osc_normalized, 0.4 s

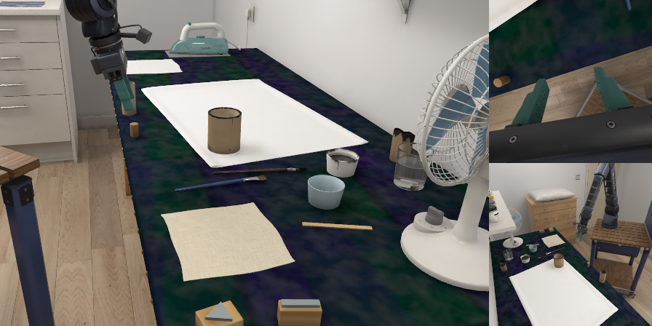R 389 476 932, 18 20 -96, 62 -78 -4, 60. Camera 1089 -324 1269, -40 81 -43, 89 46 4

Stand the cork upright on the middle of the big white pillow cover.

[-0.359, 0.395, -0.206, 0.065, -0.093, 0.265, -0.09]
